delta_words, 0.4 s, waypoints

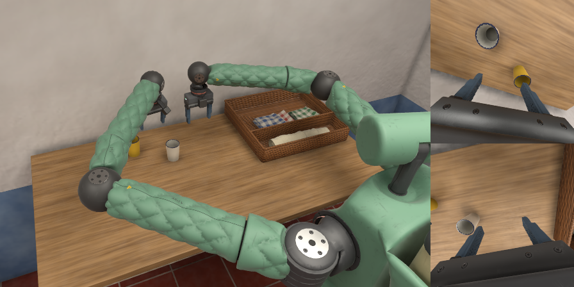R -40 855 1229, 0 100 0, 89 0 45, 83. L -228 853 1179, -10 98 16, -84 0 -54, 83. Base. Camera 1019, 2 63 78, 100 -4 0

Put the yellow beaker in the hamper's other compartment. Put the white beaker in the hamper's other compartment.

R left 67 down 14 near 48 ccw 1 open 3 L left 66 down 15 near 4 ccw 1 open 3 B500500500
